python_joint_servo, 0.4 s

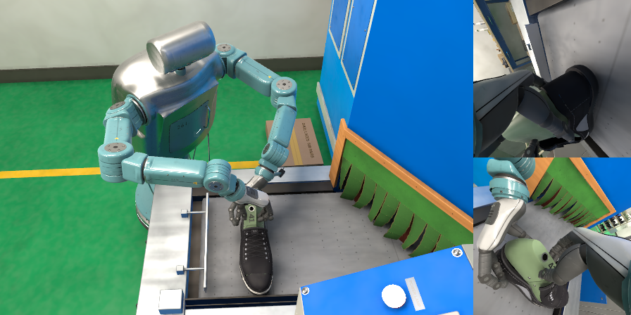R joints 134 39 -111 80 112 -53 -10, 684 -185 156, 1 -6 -100, 70 71 -4, 27, tips 16 20 125, 19 62 124, 5 62 123. L joints 108 5 -95 67 121 -34 -122, 652 -159 82, 66 -55 -51, 72 65 24, 96, tips 16 12 123, 21 -101 126, 4 -103 125. Torso joints 90. Camera 1135 -699 1135, -49 49 -73, 73 69 -3
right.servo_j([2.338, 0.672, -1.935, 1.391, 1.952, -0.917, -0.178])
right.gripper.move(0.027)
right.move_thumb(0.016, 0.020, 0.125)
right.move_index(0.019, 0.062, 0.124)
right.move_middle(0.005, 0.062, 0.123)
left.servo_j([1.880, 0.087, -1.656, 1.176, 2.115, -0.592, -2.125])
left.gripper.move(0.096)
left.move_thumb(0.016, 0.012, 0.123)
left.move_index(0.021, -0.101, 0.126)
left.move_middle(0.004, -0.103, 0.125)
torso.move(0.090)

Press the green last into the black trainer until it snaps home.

right.servo_j([2.314, 0.673, -1.946, 1.383, 1.945, -0.904, -0.188])
right.gripper.move(0.012)
right.move_thumb(0.021, 0.069, 0.103)
right.move_index(0.020, 0.037, 0.113)
right.move_middle(0.005, 0.051, 0.119)
left.servo_j([1.871, 0.074, -1.645, 1.144, 2.121, -0.608, -2.145])
left.gripper.move(0.095)
left.move_thumb(0.016, 0.008, 0.124)
left.move_index(0.021, -0.102, 0.126)
left.move_middle(0.004, -0.102, 0.125)
torso.move(0.089)
